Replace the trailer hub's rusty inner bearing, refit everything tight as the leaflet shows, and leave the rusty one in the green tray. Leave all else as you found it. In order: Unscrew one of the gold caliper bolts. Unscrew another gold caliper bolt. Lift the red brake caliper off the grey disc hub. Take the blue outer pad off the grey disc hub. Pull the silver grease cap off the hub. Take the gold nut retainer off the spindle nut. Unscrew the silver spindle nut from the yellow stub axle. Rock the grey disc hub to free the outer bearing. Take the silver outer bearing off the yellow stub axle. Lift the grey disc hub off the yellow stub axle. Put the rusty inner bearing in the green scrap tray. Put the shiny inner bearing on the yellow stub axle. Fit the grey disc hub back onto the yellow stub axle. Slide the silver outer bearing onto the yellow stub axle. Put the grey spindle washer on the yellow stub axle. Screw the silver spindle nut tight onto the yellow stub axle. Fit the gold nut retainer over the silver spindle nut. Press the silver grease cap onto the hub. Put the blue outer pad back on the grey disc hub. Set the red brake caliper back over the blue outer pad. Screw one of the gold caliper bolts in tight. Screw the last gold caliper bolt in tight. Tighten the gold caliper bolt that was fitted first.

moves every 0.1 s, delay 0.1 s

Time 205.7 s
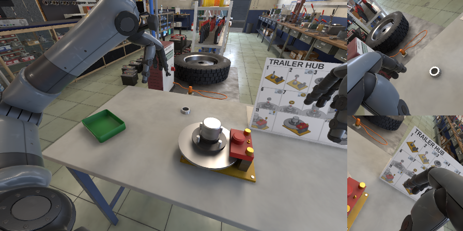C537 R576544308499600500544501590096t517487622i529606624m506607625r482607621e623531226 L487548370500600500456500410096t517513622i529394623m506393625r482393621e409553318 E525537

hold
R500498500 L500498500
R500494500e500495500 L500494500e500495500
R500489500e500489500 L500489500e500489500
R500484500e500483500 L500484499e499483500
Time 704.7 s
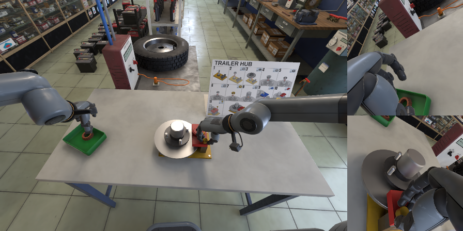C548 R535630331500600500420500560016t517530624i525562625m506562625r486542556e618534278 L423614338500600500529500404029t518484608i527422609m506456575r487460566e379527252 E498549

Rt500497500m500506500r500499505
R500500500500494499500r500500506
R501500501500485499500m500505500r500499506
R502500502500479500500r500499505e509523494
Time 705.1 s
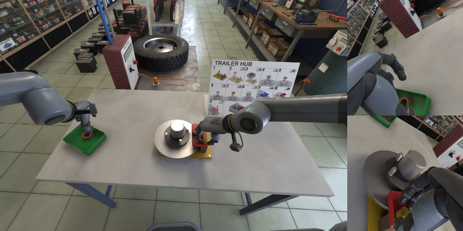C548 R534630331501600500416501554024t517527624i525567625m506567624r487542562e619537278 L423614338500600500529500404029t518484608i527422609m506456575r487460566e380527252 E498549

R502500502501476500500
R502500501501474500500m500499500r500500502e503523501
R501499501500463500500m500498500
R501499501500452500500m500498500
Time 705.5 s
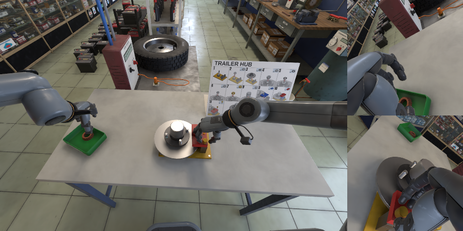C548 R535630331500600500401500517025t517527624i525567625m506569624r487541566e619548279 L423614338500600500529500404029t518484608i527422609m506456575r487460566e379526252 E498549

R500499502501446500500m500498500
R500500502501445500500
R500500502500445499500
R500500502500446499500
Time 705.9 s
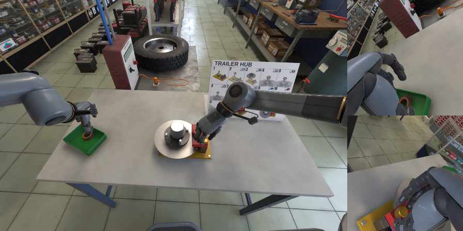C548 R535629331499600500420499441024t517527624i525567625m506566624r487541566e610555293 L423615338500600500529500404029t518484608i527422609m506456575r487460566e379526252 E498549

R500501501501446499500
R499501501501445499500e463495530
R499500501501444498500
R500500502501445498500e466488521
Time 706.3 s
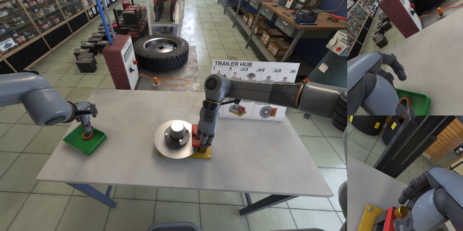C548 R534629332498600499489499401023t517527624i525567625m506566624r487541566e595554305 L423614338500600500529500404029t518484608i527422609m506456575r487460566e379527252 E498549

R500500502502445499500
R501500501502445499500
R501500500502445499500
R500499501502445499500
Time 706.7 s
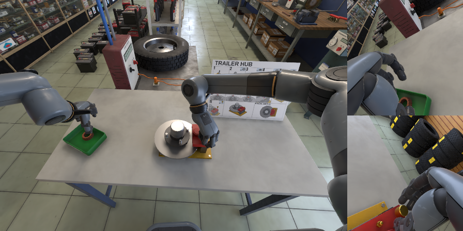C548 R534629332498600499566500425023t517527624i525567625m506566624r487541566e585549310 L423614338500600500529500404029t518484608i527422609m506456575r487460566e380526252 E498549

R500500501502445499500e490480503
R501500501502445499500
R501499500502445500500
R501499499501445500500
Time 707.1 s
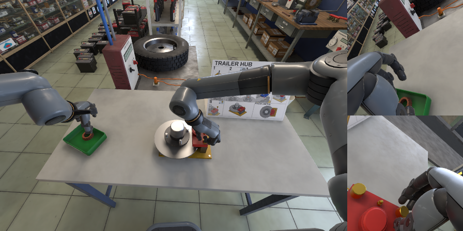C548 R534629332500600499600500498023t517527624i525567625m506566624r487541566e584541310 L423614338500600500529500404029t518484608i527422609m506456575r487460566e380526252 E498549

R500499499501445500500
R500499499501446501500
R500499499501446501500
R501499499501446501500
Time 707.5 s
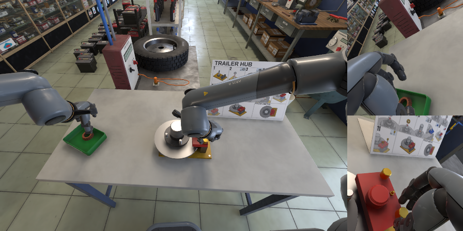C548 R534629332500600500569500572023t517527624i525567625m506566624r487541566e593532304 L423614338500600500529500404029t518484608i527422609m506456575r487460566e380526252 E498549

R501500498501446501500
R501502498501446501500
R501502499501446501500
R501502500500450501500t500503500i500496499m500498500e520489471
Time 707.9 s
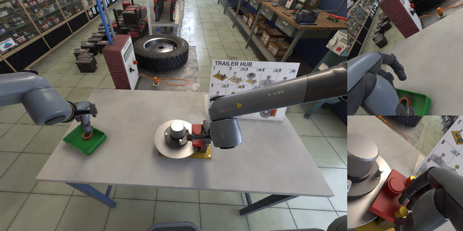C548 R535630332501600500493500600023t517527624i525567625m506566624r487541566e608528289 L423614338500600500529500404029t518484608i527422609m506456575r487460566e379527252 E498549

R501501501501467502500t500505500i499493499m500496500
R500499502501486502500t500505500m500496500
Rt500505500i500498500m500496500
Rt501500500i500502500m500496500
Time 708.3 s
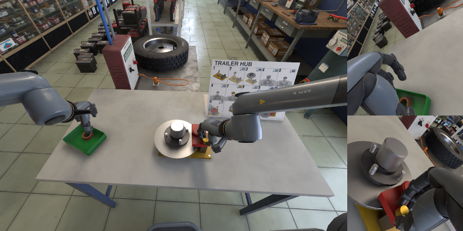C548 R535630332500600501453500588015t517530624i525562624m506562624r487541566e611525284 L423614338500600500529500404029t518484608i527422609m506456575r487460566e379526252 E498549

Rm500496500
Rt501507498i500497499m500498499
Rt501517495i499492498m500495497r500500498
Rt501517495i499492498r500500497
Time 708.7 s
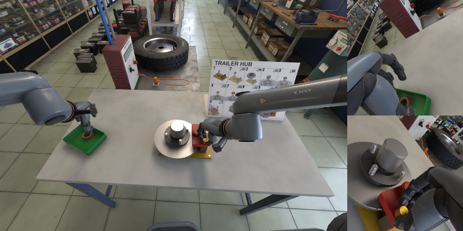C548 R535630332500600500453500588013t517531624i525562624m506560624r487541566e610525284 L423614338500600500529500404029t518484608i527422609m506456575r487460566e379527252 E498549

R500500500t501518494i499492498m500494497
R500500500t502518494m500493497r500500497
Rr500500497
Rr500500497
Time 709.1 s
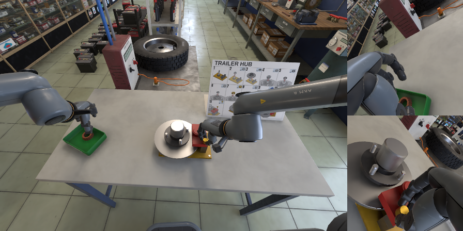C548 R535630332500600500454500589011t517533623i525561624m506560624r487541563e611525284 L423614338500600500529500404029t518484608i527422609m506456575r487460566e379527252 E498549

Ri499492497r500500497
hold
R500501500499512499500r500501497
R500501500499533499500e491509516
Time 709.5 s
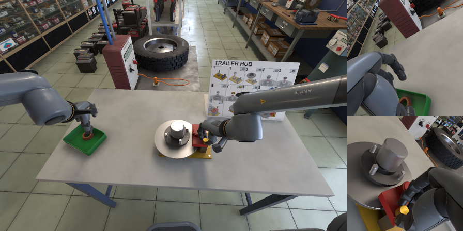C548 R535630332500600500456500590011t517533623i525561624m506560624r487541559e611526285 L423614338500600500529500404029t518484608i527422609m506456575r487460566e379526252 E498549

R500501500499548499500t502519494i499491497
R499501501499553499500t502521492i499489496m500492496r500501499
R500501502499553499500t502523491i499488496m500490495
R500501502500553499500t503524490i499488496e464515534
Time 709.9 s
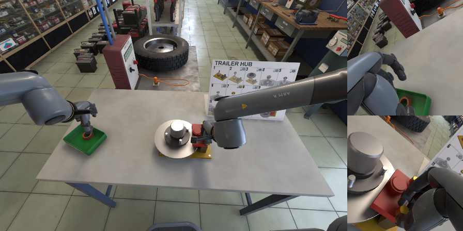C548 R535630332500600500525501597011t516533623i525561624m506560624r487542557e601532298 L423614338500600500529500404029t518484608i527422609m506456575r487460566e380527252 E498549

R500501502500553499500
R501501502499553499500
R501502502499553499500
R501502502499554499500
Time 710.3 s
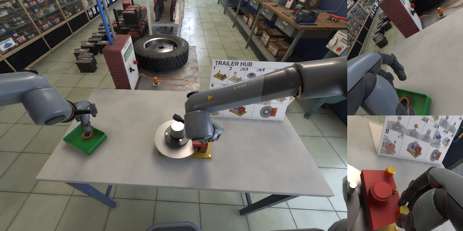C548 R535630332500600500587500550010t515533623i525560624m506560624r486543557e588540309 L423614338500600500529500404029t518484608i527422609m506456575r487460566e380526252 E498549

R501501502499554500500
R501502502499553500500e489515506
R501502502499553500500e491506504
R502501501500553500500
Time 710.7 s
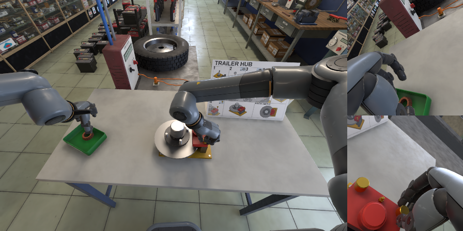C548 R534630332500600500596500471010t515533623i525560624m506560624r486543557e583547311 L423614338500600500529500404029t518484608i527422609m506456575r487460566e380527252 E498549

R502501501500554500500
R502502501499554500500
R502501501500553501500t506524491
R502501500500554501500
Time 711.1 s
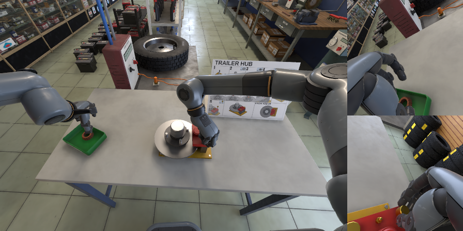C548 R534629332501600499546499411010t515533623i525561624m506560624r486543557e589553309 L423614338500600500529500404029t518484608i527422609m506456575r487460566e380526251 E498549

R501501500500554500500
R501501500500554500500
R502501499500554501500
R501501499501554501500
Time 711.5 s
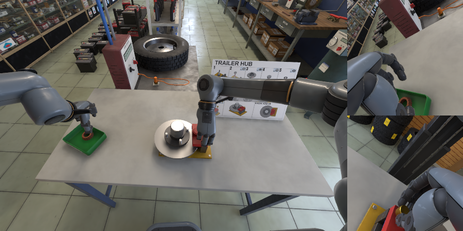C548 R535630331501600500467500406010t516533623i525561624m506560624r486543557e602555300 L423614338500600500529500404029t518484608i527422609m506456575r487460566e380526251 E498549

R501501499500554500500
R501500499500554501500
R501500498501554501500
R500500498501553500500
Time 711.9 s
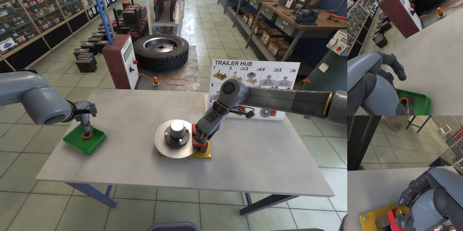C548 R535630331501600500409500459010t516533623i525561624m506560624r486543557e616552285 L423614338500600500529500404029t518484608i527422609m506456575r487460566e379527251 E498549

R500500498500550501500
R500500498500545502500e511479478
R499500498500540501500t504521493i499489496m500491496e504471489
R498499498500528501500t502509498i500495499m500496499
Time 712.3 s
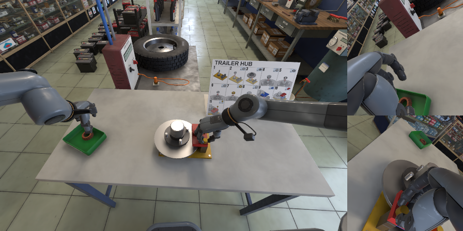C548 R535631331500600500404500529010t516534623i525561624m506560624r486543557e620543277 L423614338500600500529500404029t518484608i527422609m506456575r487460566e379526252 E498549

R499499498500513501500t500499500i500501500m500501500
R499499499500504501500
Rt501499500i500502500m500502500
Rt501498500i500502500m500502500
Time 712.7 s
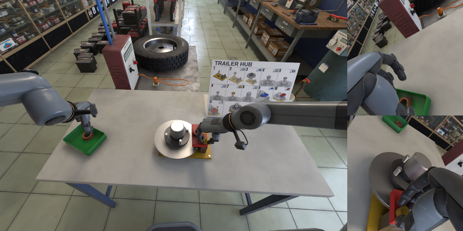C548 R535631331499600500412500547014t515531623i525562624m506562624r486543557e620541276 L423614338500600500529500404029t518484608i527422609m506456575r487460566e379526252 E498549

Rt501497500i500503500m500503500
Ri500501500m500503500
R500500500501496499500
R502500501501482499500m500502500
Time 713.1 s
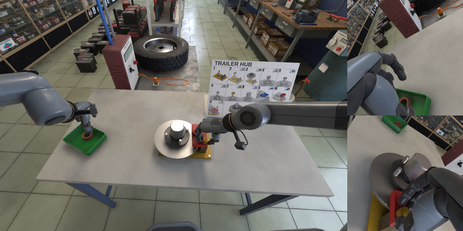C548 R535631331500600500411500546020t516528623i525565624m506564624r486543557e620541276 L423614338500600500529500404029t518484608i527422609m506456575r487460566e380526252 E498549

R502499501500469499500
R501499501500462500500t500499500i500501500r500499504
R500498502500455500500r500499505
R500498502500449500500i500502500r500499505
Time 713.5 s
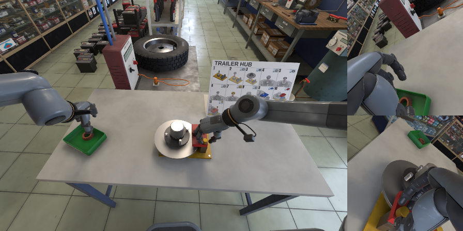C548 R535630331500600500400500499021t516528623i525565624m506566624r487542559e618549282 L423614338500600500529500404029t518484608i527422609m506456575r487460566e379526252 E498549

R500499502500447500500r500499505
R500501501500446500500r500499505
R500501502501447499500
R500501502501447499500e464501534
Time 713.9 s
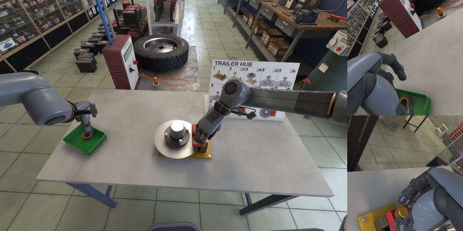C548 R535629331499600500431499428022t516527623i525566624m506566624r487540565e607555296 L423614338500600500529500404029t518484608i527422609m506456575r487460566e379526252 E498549

R500500501501446499500
R500500501501446499500
R500500501501447498500
R500501501501447498500
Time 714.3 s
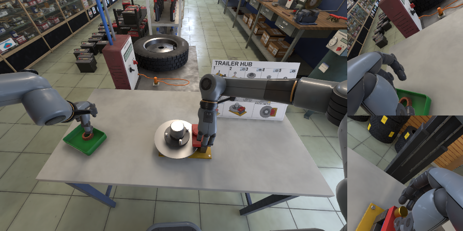C548 R535629332498600499505499400022t516527623i525567624m506566624r487540566e592553307 L423614338500600500529500404029t518484608i527422609m506456575r487460566e380526252 E498549

R500501501501447499500
R500500501502446500500
R500499501502446500500e485481506
R500500500502447499500
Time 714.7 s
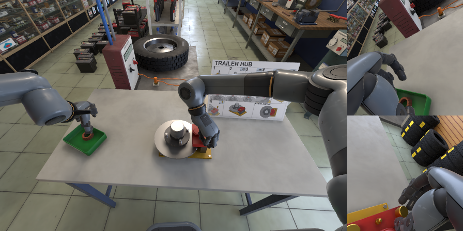C548 R534629332499600499575501434022t516527623i525567624m506566624r487540566e584548311 L423614338500600500529500404029t518484608i527422609m506456575r487460566e380527252 E498549

R500500500502447499500
R499499500501446500500
R500499499501447500500
R501500499501447501500
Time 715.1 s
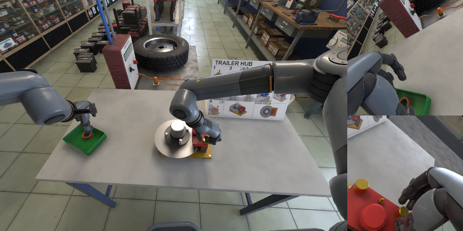C548 R534628332500600500600500510022t516527623i525567624m506566624r487540566e585539310 L423614338500600500529500404029t518484608i527422609m506456575r487460566e380526252 E498549

R501500499500447501500
R500499499501447500500
R500499499501448500500
R500500498501448501500
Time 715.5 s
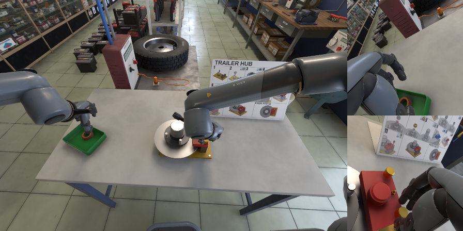C548 R535629332500600500562500579022t516527623i525567624m506566624r487540566e595531302 L423614338500600500529500404029t518484608i527422609m506456575r487460566e379527252 E498549

R501501498501447501500
R501501499500447501500
R501502499500448501500e527489467
R501502500501455502500t501504500i500497500m500497500
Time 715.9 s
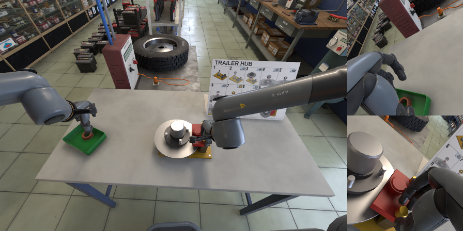C548 R535629332501600500486501599022t516527623i525567624m506566624r487540566e608526288 L423614338500600500529500404029t518484608i527422609m506456575r487460566e379526252 E498549

R501501501501474502500i500496500m500496500
R501500502500491501500t500504500i500496500
R500499501499498501500t500504500i500496500m500496500
Rt500501500i500501500m500496500
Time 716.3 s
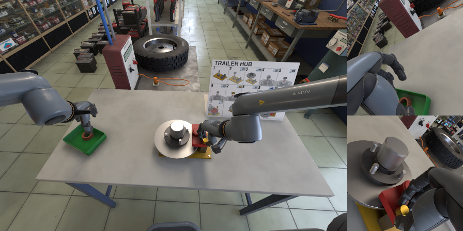C548 R535630332501600500453500588015t517531623i525563625m506562624r487540566e610525284 L423614338500600500529500404029t518484608i527422609m506456575r487460566e379526252 E498549

Rt500502500i500499500m500499500
Rt501512496i500494498m500496498r500500498
R500501500500508500500t502516495i499492498m500494497r500500497
R499502500499528499500m500493497r500500497e494509513
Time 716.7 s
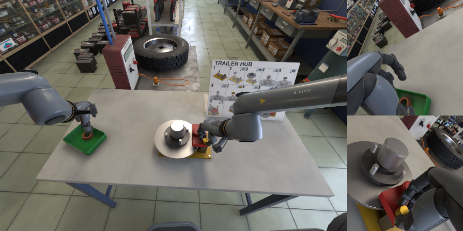C548 R535630332500600500454500589012t517533623i525562624m506561624r487540565e610526285 L423614338500600500529500404029t518484608i527422609m506456575r487460566e379526252 E498549

R499501501499545499500t502517494i499491497m500493497r500500497
R499501501500552499500t503519493i499490496m500492496r500500497
R499502502500553499500t503522492i499489496m500491496r500500497e466514538
R499502502499552499500t503523491i499489496m500490495r500500497
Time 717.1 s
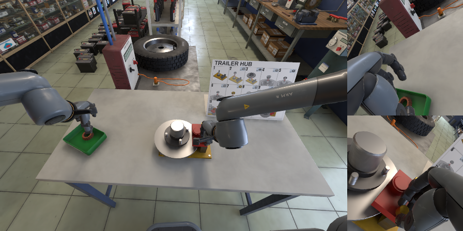C548 R535630332500600500519500598011t516533623i525561624m506560624r487541561e601531298 L423614338500600500529500404029t518484608i527422609m506456575r487460566e380526252 E498549

R500501502499552499500
R500502502499552499500t504523491r500501498
R500502502499552499500
R501502503499553499500
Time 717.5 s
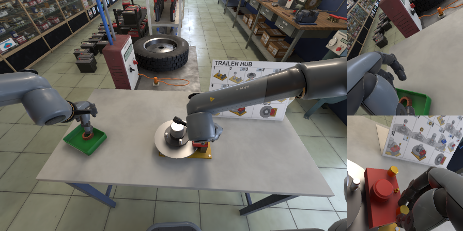C548 R534630332500600500583500556011t516534623i525561624m506560624r487541558e589540308 L423614338500600500529500404029t518484608i527422609m506456575r487460566e380526252 E498549

R501502503499553499500r500501498
R501502502500552499500e488518507
R501502502500552500500e492508504
R501502502500552500500
